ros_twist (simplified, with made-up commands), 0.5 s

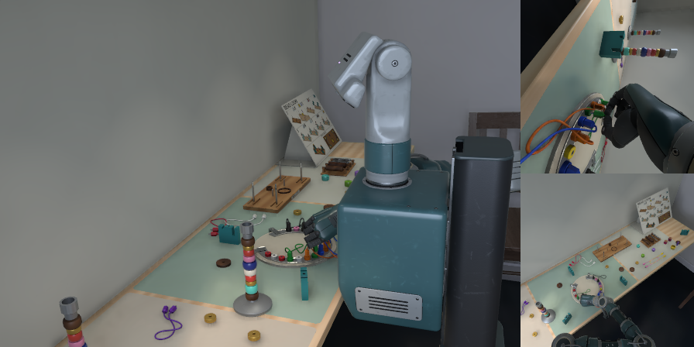R 308 -418 51, 70 -28 -66, 36 93 -1, 0, tips 15 38 107, 20 50 108, 7 44 67, -10 42 61, -21 40 54. Base. Camera -61 842 699, 35 -88 -32, -93 -35 -6

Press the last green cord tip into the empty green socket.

twist: {linear: {x: -0.001, y: 0.001, z: -0.006}, angular: {x: 0.00, y: 0.00, z: 0.00}}
gripper: {position: 0.000}
thumb: {thumb_x: 0.000, thumb_y: 0.000, thumb_z: 0.000}
index: {index_x: 0.000, index_y: 0.000, index_z: 0.000}
middle: {middle_x: 0.000, middle_y: 0.000, middle_z: 0.000}
ring: {ring_x: 0.000, ring_y: 0.000, ring_z: 0.000}
little: {little_x: 0.000, little_y: 0.000, little_z: 0.000}
cmd_vel: {linear: {x: 0.000, y: 0.000}, angular: {z: 0.000}}
